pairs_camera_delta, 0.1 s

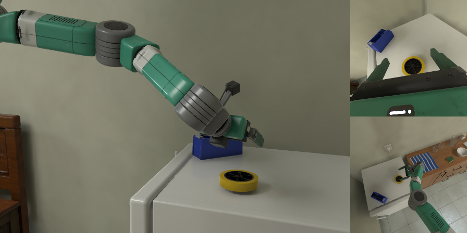R 153 53 880, 48 32 82, 84 12 -53, 110. Base. Camera 370, 1 -98 -20

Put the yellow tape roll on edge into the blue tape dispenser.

position x=+0 y=+18 z=+4 | base forward=+0 left=+0 turn_left=+0.0
